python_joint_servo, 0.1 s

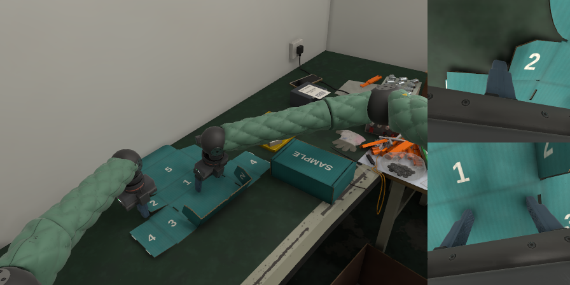R joints 74 37 -87 93 63 -74 56, 878 -146 767, 30 2 -96, 6 -100 0, 84. L joints 87 26 -104 76 92 -72 54, 912 89 767, 1 -4 -100, 6 -100 4, 0. Torso joints 600. Base. Camera 158 338 1557, 65 -48 -59, -65 -76 -10
right.servo_j([1.293, 0.652, -1.517, 1.627, 1.092, -1.289, 0.969])
right.gripper.move(0.084)
left.servo_j([1.511, 0.451, -1.809, 1.327, 1.600, -1.264, 0.935])
left.gripper.move(0.000)
torso.move(0.600)
base.move(0.000, 0.000, 0.000)

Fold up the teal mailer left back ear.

right.servo_j([1.286, 0.650, -1.520, 1.620, 1.090, -1.279, 0.966])
left.servo_j([1.500, 0.474, -1.760, 1.340, 1.640, -1.238, 0.911])
